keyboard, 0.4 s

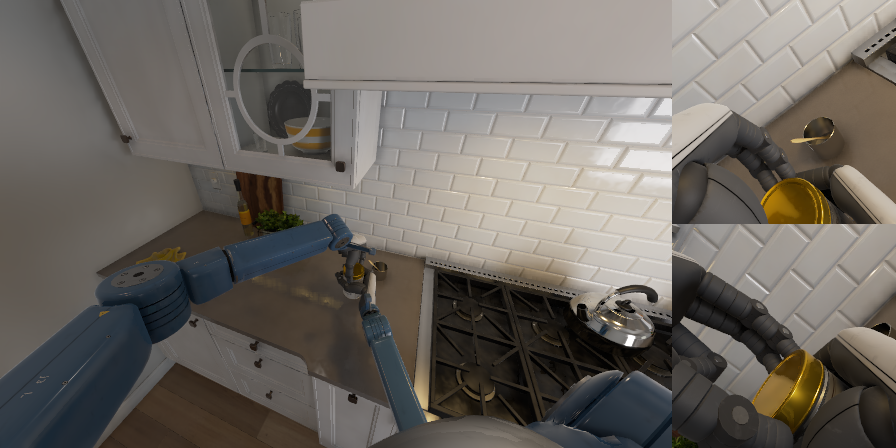R 28 682 699, -75 6 66, 66 1 75, 17, tips 18 41 173, 29 88 176, 5 72 175, -18 82 172, -39 124 155. L 71 632 663, 2 100 0, -39 1 -92, 77, tips 23 -14 176, 33 -112 178, 8 -113 177, -15 -61 79, -31 -60 72. Camera 818, 0 54 84, 100 0 0

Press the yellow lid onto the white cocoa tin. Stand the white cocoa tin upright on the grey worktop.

R> x15 L> r15 x15
